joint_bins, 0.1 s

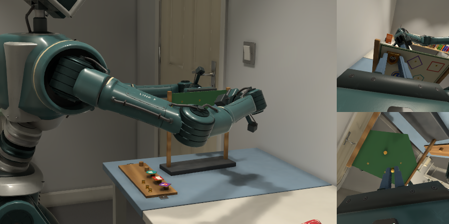R joints 65 35 -61 70 -46 69 -124, 547 -66 208, -8 95 -31, -67 -28 -69, 10. L joints 63 16 -48 44 138 -74 -88, 612 18 230, -2 -100 0, -100 2 0, 30. Torso joints 365. Base. Camera -292 -1390 522, 45 87 -20, 89 -46 1

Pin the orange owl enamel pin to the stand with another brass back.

127 116 134 109 138 128 124 0 128 128 128 128 128 128 128 1 128 128 128 128
